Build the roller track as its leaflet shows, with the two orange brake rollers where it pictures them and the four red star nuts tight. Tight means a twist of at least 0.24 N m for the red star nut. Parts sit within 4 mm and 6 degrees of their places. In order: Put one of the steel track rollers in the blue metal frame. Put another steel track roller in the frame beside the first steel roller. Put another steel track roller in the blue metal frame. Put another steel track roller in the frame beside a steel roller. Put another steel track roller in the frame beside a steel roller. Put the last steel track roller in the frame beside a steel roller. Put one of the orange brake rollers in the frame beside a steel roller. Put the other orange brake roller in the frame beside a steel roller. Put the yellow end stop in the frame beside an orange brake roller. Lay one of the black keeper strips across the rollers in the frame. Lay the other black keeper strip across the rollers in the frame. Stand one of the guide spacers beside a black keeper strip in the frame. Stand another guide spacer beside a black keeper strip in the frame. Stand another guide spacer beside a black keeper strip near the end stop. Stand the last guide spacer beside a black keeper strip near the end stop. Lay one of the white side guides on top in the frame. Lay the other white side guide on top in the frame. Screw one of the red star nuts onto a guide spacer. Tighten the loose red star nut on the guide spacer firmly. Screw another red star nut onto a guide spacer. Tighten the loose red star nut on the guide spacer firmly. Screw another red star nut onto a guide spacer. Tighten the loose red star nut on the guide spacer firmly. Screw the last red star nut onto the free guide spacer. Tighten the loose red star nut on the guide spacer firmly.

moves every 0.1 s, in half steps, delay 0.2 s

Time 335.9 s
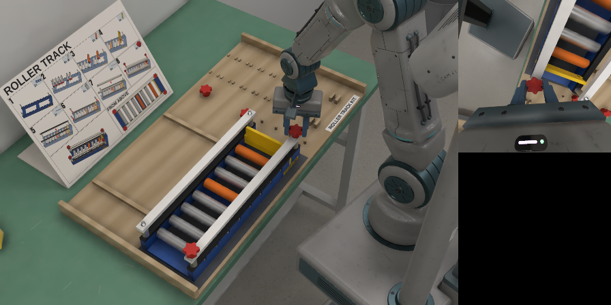C549 R530788515500600501402500518031e561658472

R500500500500604500500
R500500500500616500500
R500500500500618500500
R500500500500620500500e481502485
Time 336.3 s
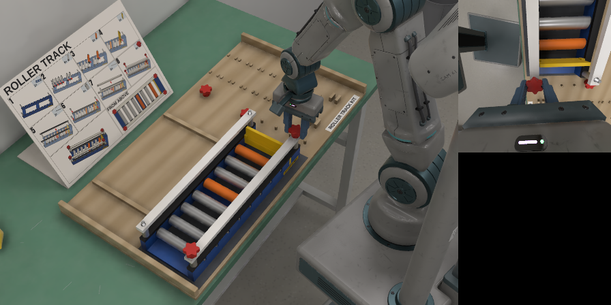C549 R530788515500600501422499562031e560659471

R500500500500620500500
R500500500500618500500
R500500500500618500500
R500500500500618500500
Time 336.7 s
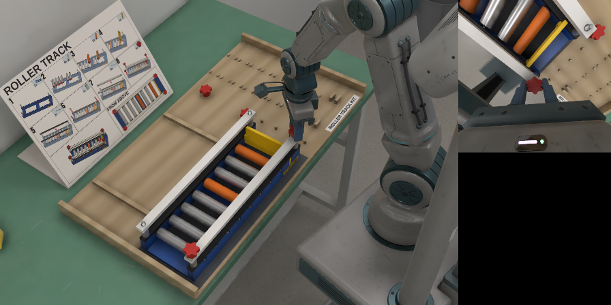C549 R530788515499600501492499600031e556659469

R498500501500620500500
R498500501500618500500
R500500503500618500500e472506481
R500500503500618500500
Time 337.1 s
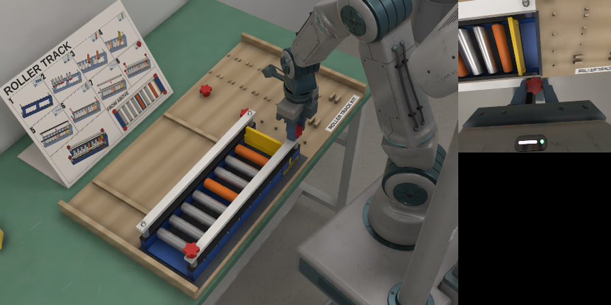C549 R530788515500600501568500574031e553659466

R500500503500620500500
R500500503500620500500
R501500502500618500500
R501500502500618500500e462514474
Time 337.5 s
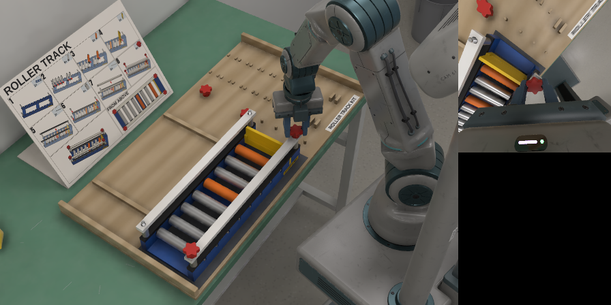C549 R530788515500600501600500501031e548661463

R501500502500620500500
R501500502500620500500
R501500502500618500500
R501500502500618500500
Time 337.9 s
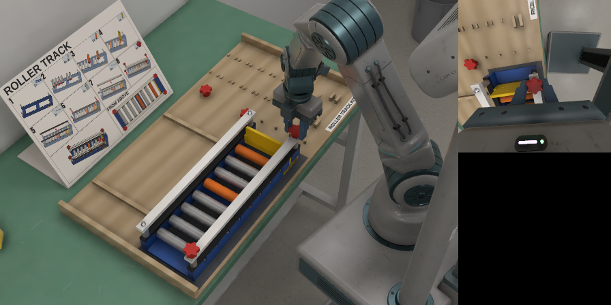C549 R530788515500600500569500427031e541663458

R501500502500618500500e445532464
R501500502500620500500
R501500502500618500500
R501500502500618500500
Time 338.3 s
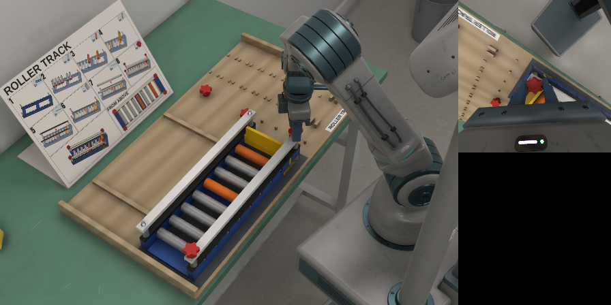C549 R530788515500600500494500400031e532668452

R501500502500614500500
R501500502500606500500
R503500500500598500500
R502500499500594500500
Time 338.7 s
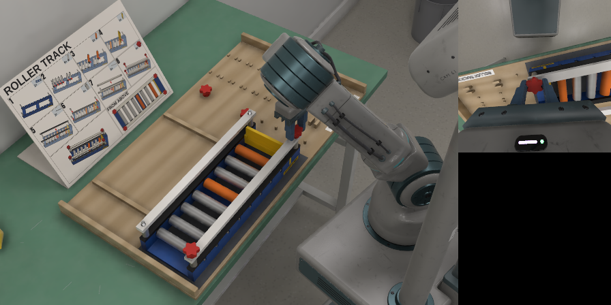C549 R530788515499600500424500435031e521676445

R502500499499584498500e460546481
R500500500499570498500
R500500500500552500500
R500500500500536500500
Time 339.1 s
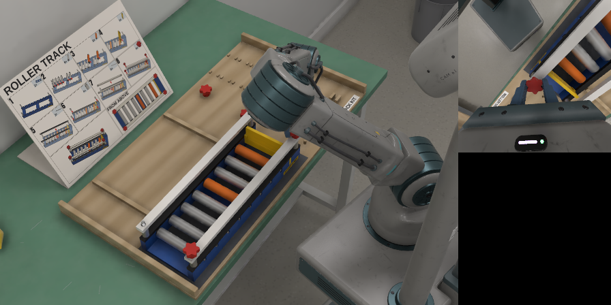C549 R530788515499600500401500484031e513684441

R500500500500522500500
R500500500500512500500
hold
hold
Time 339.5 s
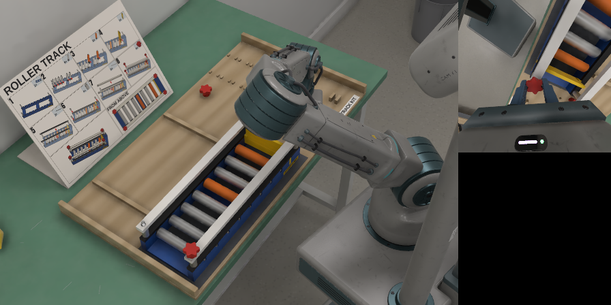C549 R530788515500600500401499510031e510688439

R500500500500504500514
R500500500500504500510
hold
hold
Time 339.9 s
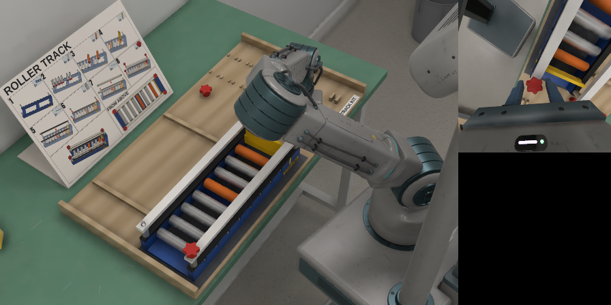C549 R530788515500600500401499511044e510688439

R500496500
R498470501500496500500
R496446505500484500500
R491452515500454500500
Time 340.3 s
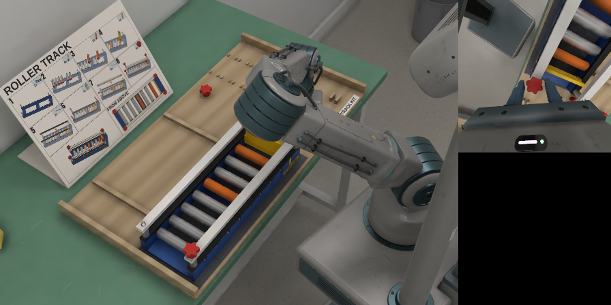C549 R530788515500600500401500512041e510688439

R483476523499424498500
R476496531499408498500
R476502531500404500500
R476506528501404502500
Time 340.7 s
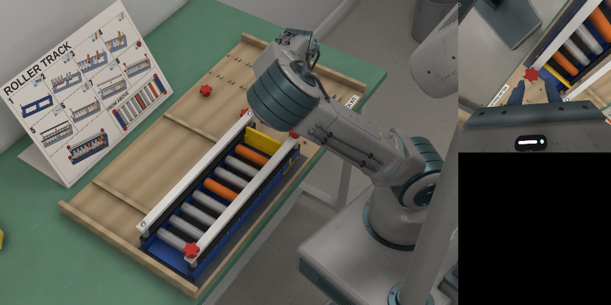C549 R528780517500600500401500484041e515682439

R476508528501404502500
R476508531500404500500
R476508531500406500500
R476508531500406500500e513490543
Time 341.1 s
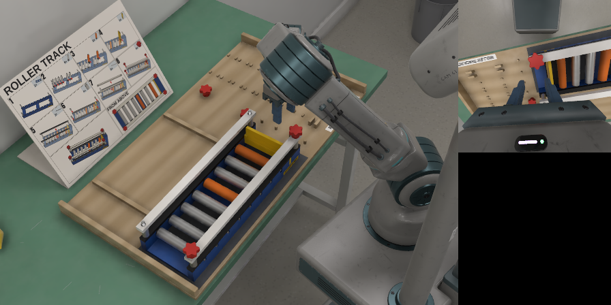C549 R523781524500600500439500421041e521676448

R476508528500404500500e512494541
R476510528500404500500e513494543
R476510531500404500500e514494545
R476508531498404501500e512498544
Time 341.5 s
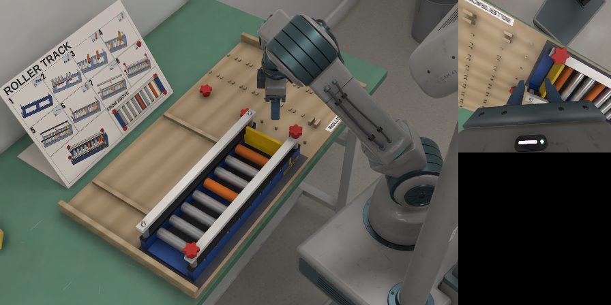C549 R518783530500600500500500400041e524674457

R475510530500404503500e510500543
R476510528501406502500
R478512530500406500500
R478512530500404500500
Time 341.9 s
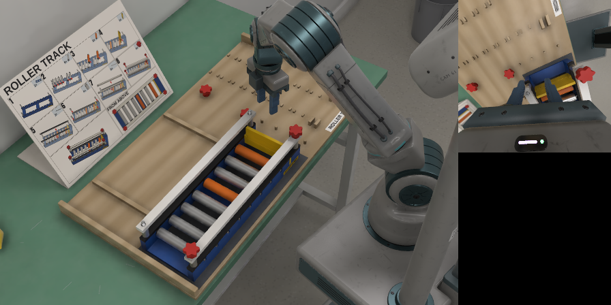C549 R513785536500600500562500421041e526674466

R476516531500404500500
R478516530501404502500
R476518528500404500500
R476522528500404500500
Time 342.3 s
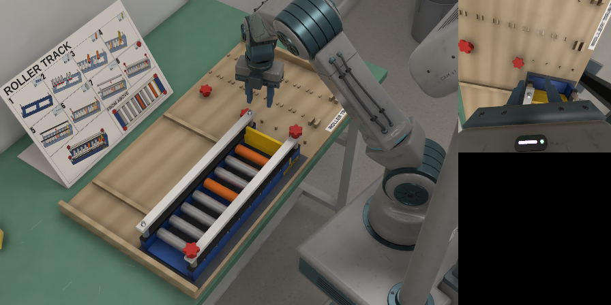C549 R509787543500600501597500476041e528675474

R476526531500406500500e499520544
R476534531500406500500e496524546
R478542527500410500500e494528548
R483550521498432501500e495528542
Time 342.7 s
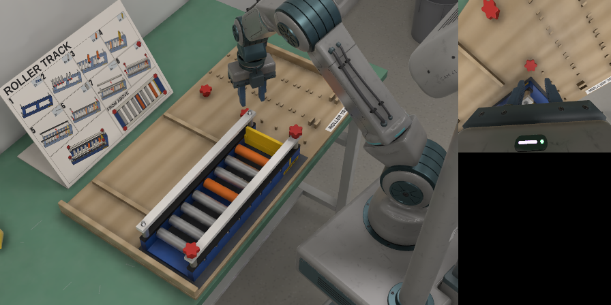C549 R504792549500600501591500541041e529677483

R490548513498458501500
R495530506501480502500
R498512501
hold
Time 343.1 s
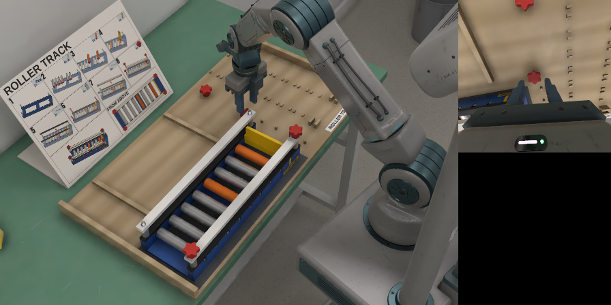C549 R501801552500600500568500573041e527683492

hold
hold
hold
hold
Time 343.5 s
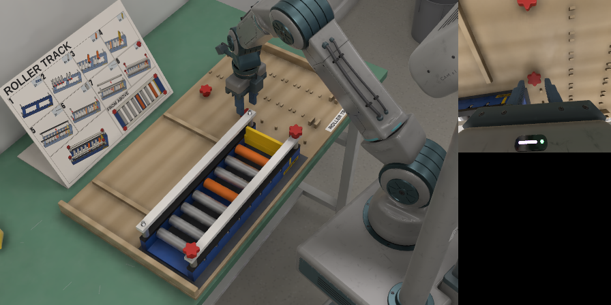C549 R501802552500600501566500576041e527684493

hold
R500516500500502500500
R500534500
R500544500
R500536500500502500500
R502522499
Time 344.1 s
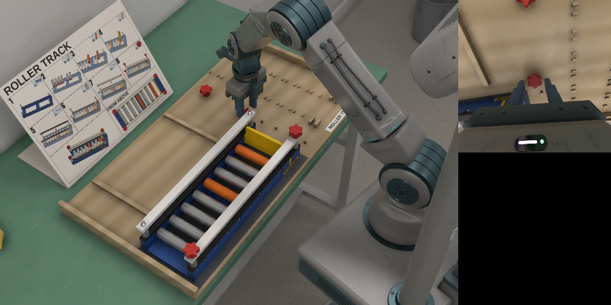C549 R501806552500600501566500575041e526686494

R500508500
hold
R500500500500500500460
hold
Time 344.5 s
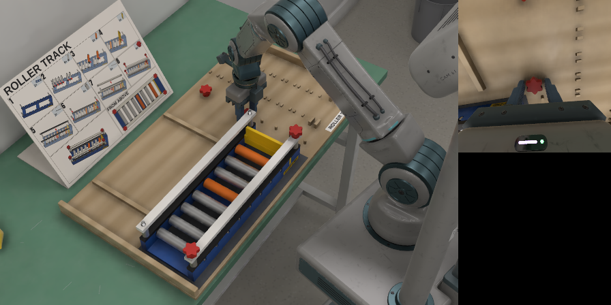C549 R501810553500600501567500574041e525688496

R500500500
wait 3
R500466497500490500500
R499430496500478500500
R501406492500450500500
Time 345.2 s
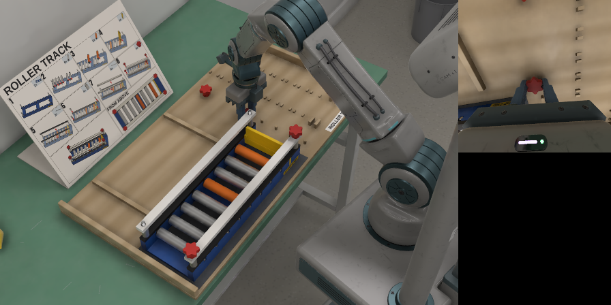C549 R501810552500600501567500574031e525688496

R503408485500422500500
R504422482500406500500
R502436480500402500500
R501452479499402498500e539470488
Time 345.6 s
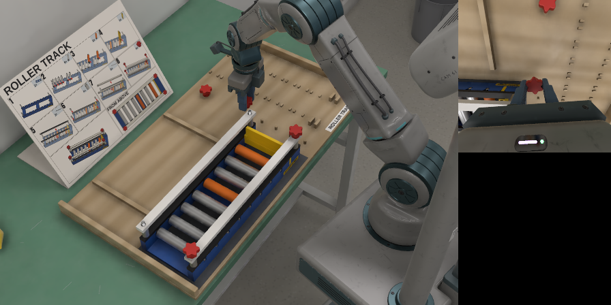C549 R501795551500600501540499592031e532679491

R501460479499400498500e534476489
R502464480500400500500e534478491
R502468480500400500500
R504470482500402500500
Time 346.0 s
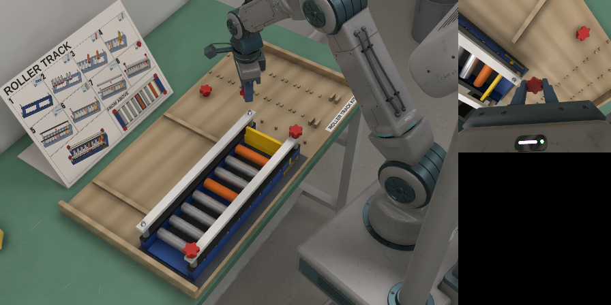C549 R501784547500600501473499596031e541672489

R502474480500402500500
R502474480500400500500
R501476479500400500500
R502478480500400500500
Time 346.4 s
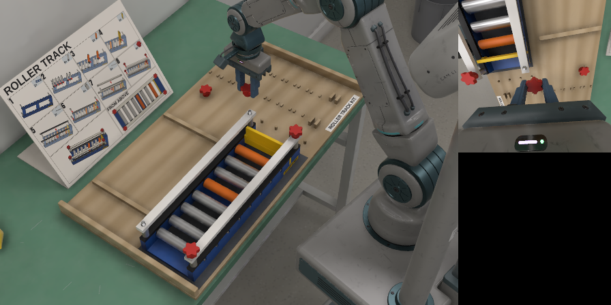C549 R502778543500600501418499558031e548668488

R502482480498402501500
R502488480498402501500
R502494480500406500500
R501506484500424500500
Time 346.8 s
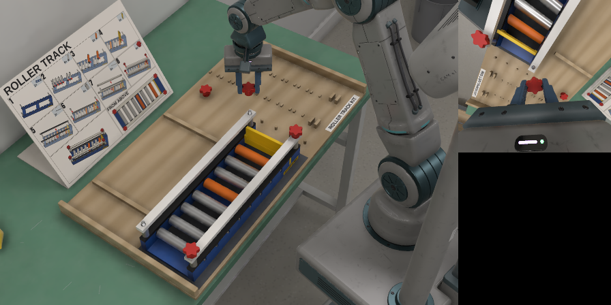C549 R502773539500600501400500492031e554665487

R501518489500446500500
R501518494500472500500
hold
R500500500500498500500
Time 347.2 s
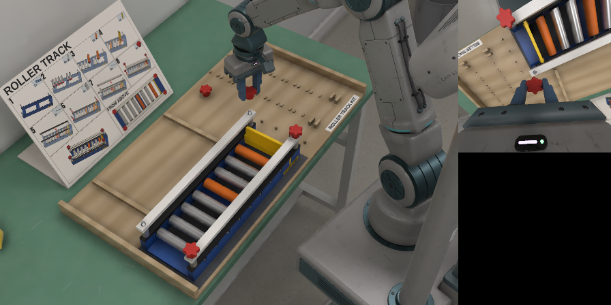C549 R503774536500600501416500445031e557665488

hold
hold
hold
hold
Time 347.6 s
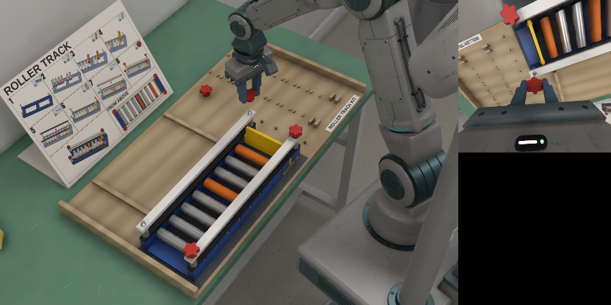C549 R503775535500600501422500438031e557665489

hold
R500522500
R500544500
R500552500e489518529
R500542500e496516528
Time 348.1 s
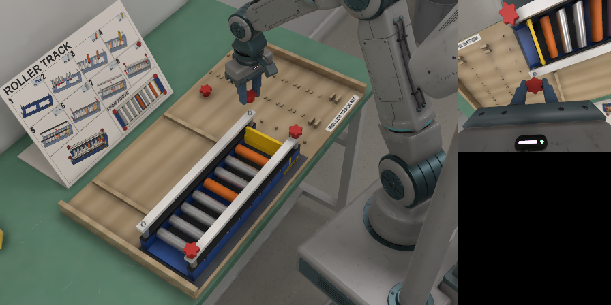C549 R503778535500600501421500438031e556666489

R502532499e500514526
R500524500e500510520
hold
R500504500
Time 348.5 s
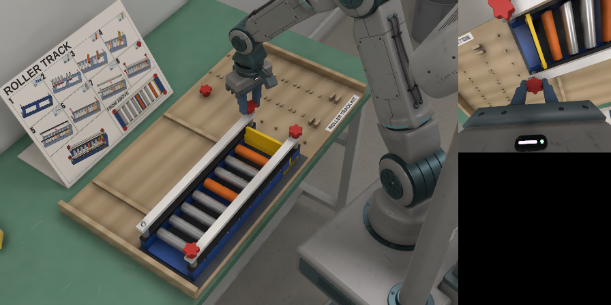C549 R503786535500600501421500438031e555669495

hold
hold
R500504500500544500500
R500504500500590500500
R500504500500616500500
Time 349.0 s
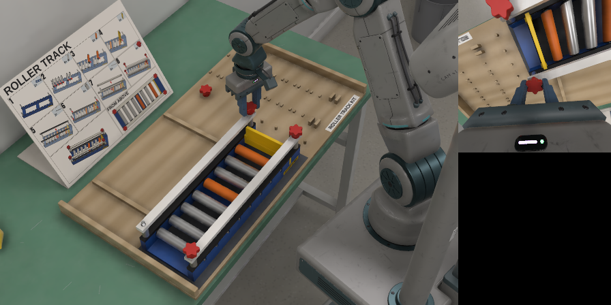C549 R502787535500600501421500439031e555670496

R500504500500618500500
R500504500500618500500
R500504500500618500500
R500504500500618500500
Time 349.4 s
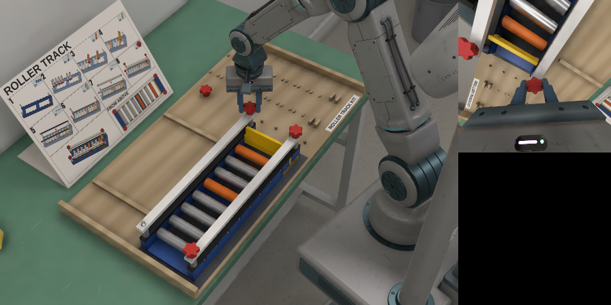C549 R503787535500600501401499512031e551669492

R498504501500616500500
R498504501500616500500
R498504501500618500500
R498504501500618500500e469504473
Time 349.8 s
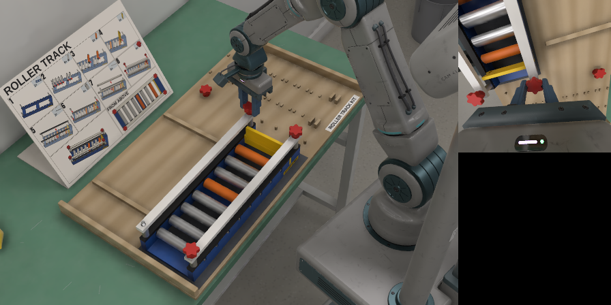C549 R503787535500600501439499579031e547669488

R498504501500618500500
R498504501500618500500
R498504501500618500500
R498504501500618500500
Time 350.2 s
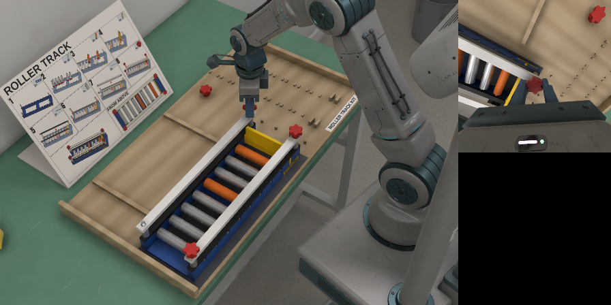C549 R503787535500600501514499599031e542669483

R498504501500618500500
R498504501500618500500
R498504501500618500500
R500504503500618500500
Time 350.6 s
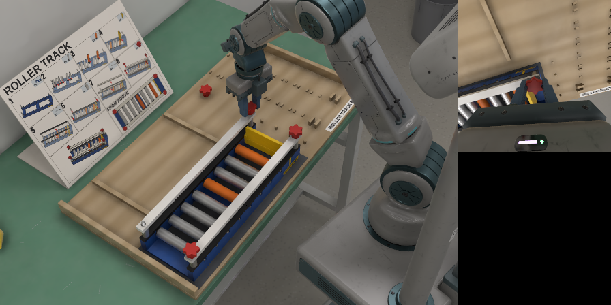C549 R503787535500600501581500558031e537670479

R500504503500618500500e464514473
R500504503500618500500
R500504503500618500500
R500504503500618500500
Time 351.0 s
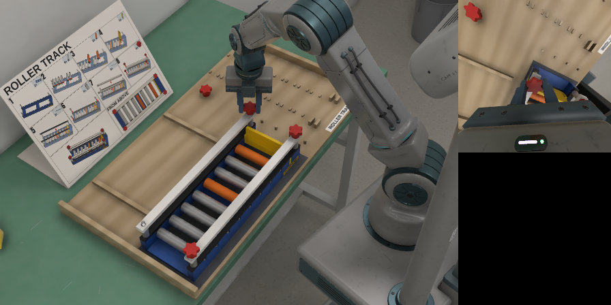C549 R503787535500600501598500482031e532672474

R500504503500618500500
R501502502500618500500
R501502502500618500500e461526469
R501502502500618500500
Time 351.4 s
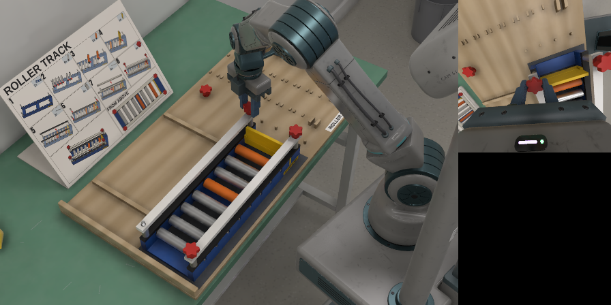C549 R502787535500600500563500423031e525675469

R501502502500618500500
R501502502500618500500
R501502502500618500500
R501502502500618500500
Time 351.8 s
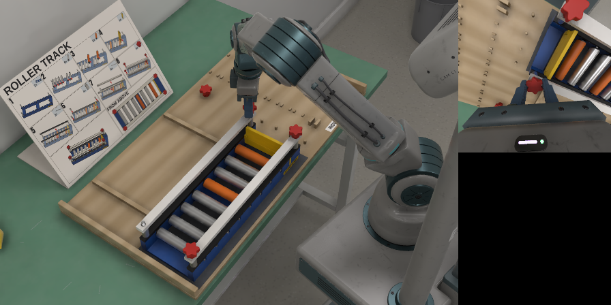C549 R502787535500600500488500401031e518680463

R500502500500618500500e461540472
R500502500500618500500
R500502500500610500500
R500502500500572500500
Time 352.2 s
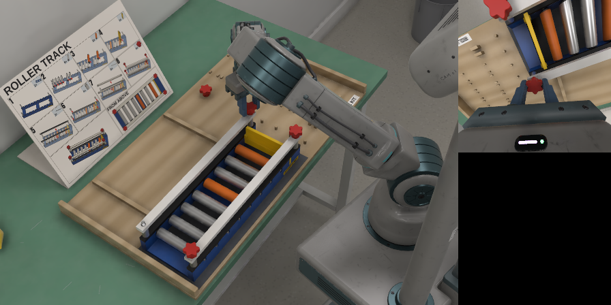C549 R502787535500600500415500448031e511686458

R500502500500532500500
hold
hold
R500502500500500500514
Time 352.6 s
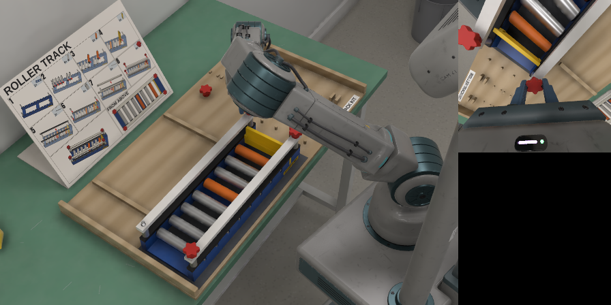C549 R503787535500600500401500488031e507691455

R500502500500500500510
hold
hold
R500500500500492500500
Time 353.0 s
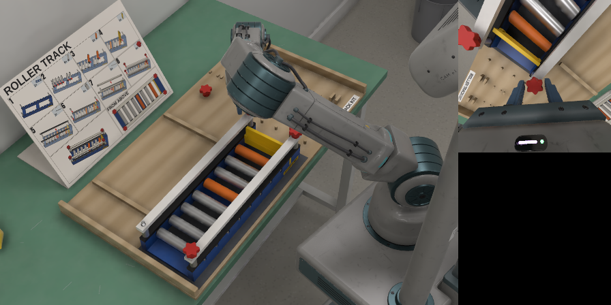C549 R503787535500600500401500488041e507691455

R500500500500454500500
R500498500500410500500
R500498500500384500500e532464521
R500498500500380500500
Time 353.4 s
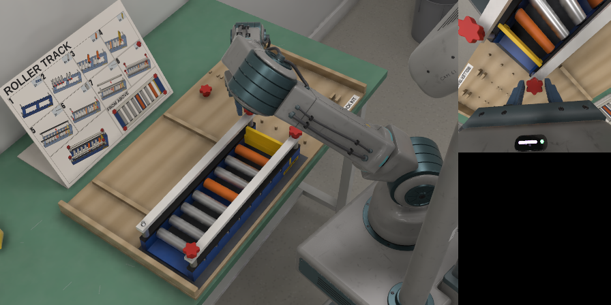C549 R502787535500600500403500477041e507690456

R500500500500380500500
R500498500500380500500
R503500500500378500500
R500500500498378501500e535474529
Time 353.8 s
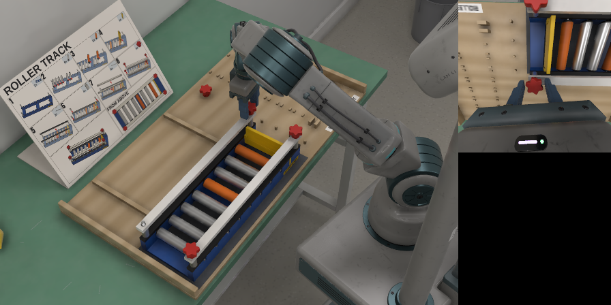C549 R502787535500600501459501409041e514683460

R500500500498378501500
R500498500500380500500
R500498500500380500500
R500500500500380500500
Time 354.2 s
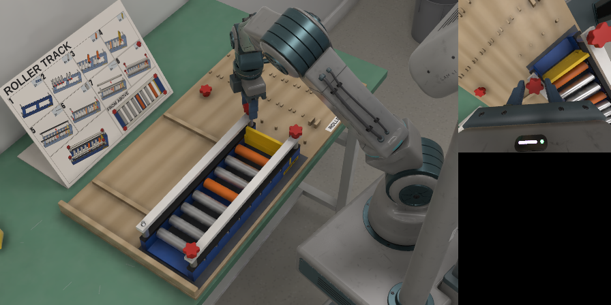C549 R503787535500600500531500405041e522677466

R500500500500378500500
R500500500500378500500
R500498500500380500500
R501500502500380500500e527490525
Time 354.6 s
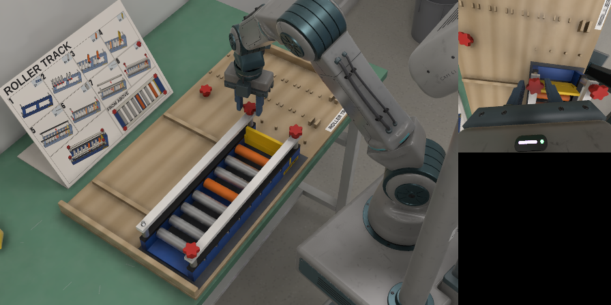C549 R502787535500600501595500470041e529673472

R501500502500380500500
R502500499500380500500
R500498500500380500500
R500500500500378500500
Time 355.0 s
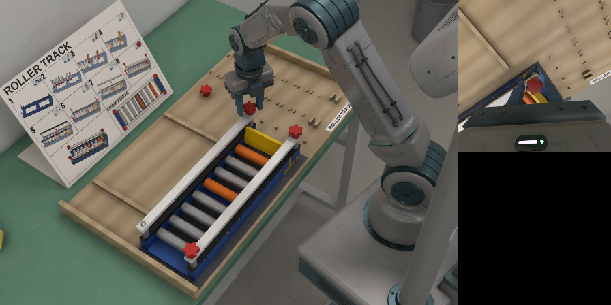C549 R502787535500600501587500550041e535671477

R500500500500378500500
R500500500499378498500
R500498500499380498500e520498520
R500500500500380500500
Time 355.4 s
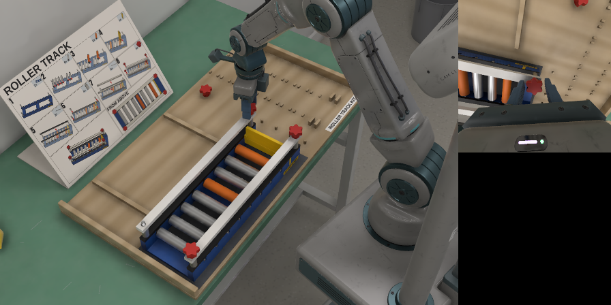C549 R503787535500600501521499598041e541669482

R500500500500380500500
R502500499500380500500
R500500500500378500500
R500500500498378501500
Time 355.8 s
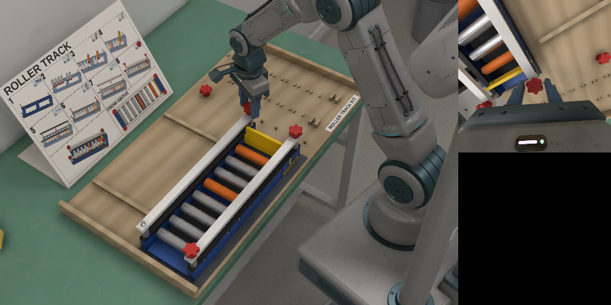C549 R503787535500600501441499581041e545669486

R500500500498380501500
R500500500500388500500e519500518
R500500500500426500500
R500500500500468500500
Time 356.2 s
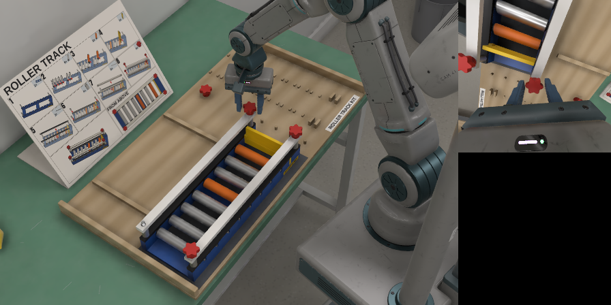C549 R502787535500600500401500511041e551669492

hold
hold
hold
R500500500500500500460
hold
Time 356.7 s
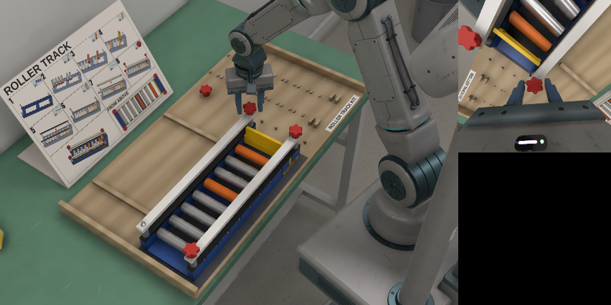C549 R503787535500600501401500488041e552669493

hold
hold
R500500500500526500500
R500500500500570500500
